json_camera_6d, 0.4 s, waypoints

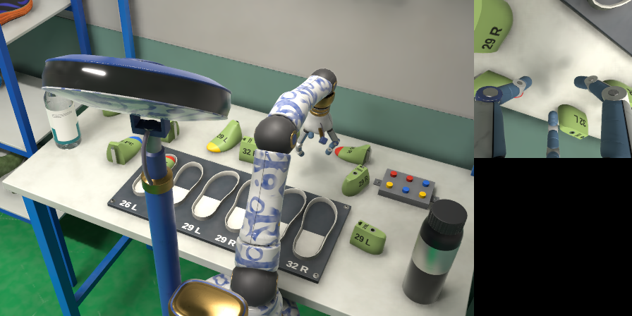R 234 -37 1683, 0 67 74, -90 -32 29, 77, tips 0 -46 147, 40 23 146, -40 23 146. Base. Camera 1156, 1 -76 -65
{"arm": {"position": [0.234, -0.037, 1.683], "rotation": [-0.432, 0.669, -0.604, -0.902, -0.320, 0.291], "gripper": 0.077, "thumb": [0.000, -0.046, 0.147], "index": [0.040, 0.023, 0.146], "middle": [-0.040, 0.023, 0.146]}, "base": [0.000, 0.000, 0.000]}

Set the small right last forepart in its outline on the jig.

{"arm": {"position": [0.398, -0.049, 1.701], "rotation": [-0.566, 0.636, -0.525, -0.824, -0.430, 0.368], "gripper": 0.077, "thumb": [0.000, -0.047, 0.147], "index": [0.041, 0.023, 0.146], "middle": [-0.040, 0.023, 0.146]}, "base": [0.000, 0.000, 0.000]}
